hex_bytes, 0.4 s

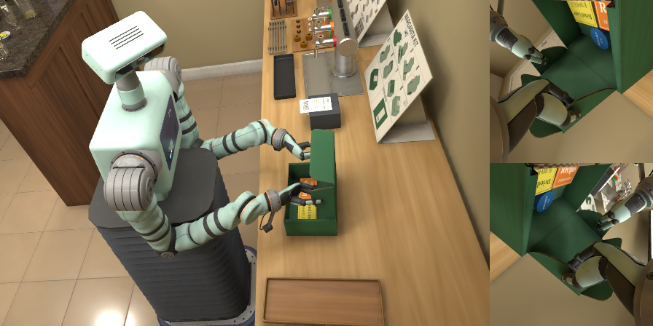R 37 958 769, 93 9 -37, 37 0 93, 0, tips 13 33 104, 18 43 104, 7 44 105. L 66 957 964, 99 9 11, -11 1 99, 0, tips 13 -33 103, 18 -42 105, 3 -43 104. Base. Camera 1116, -13 71 70, 98 18 0

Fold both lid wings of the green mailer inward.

8017FB7FD8078017F2FFF8008008008008008008008008008027FA7F7800800800FFF8008008008008008008007F280A800800800
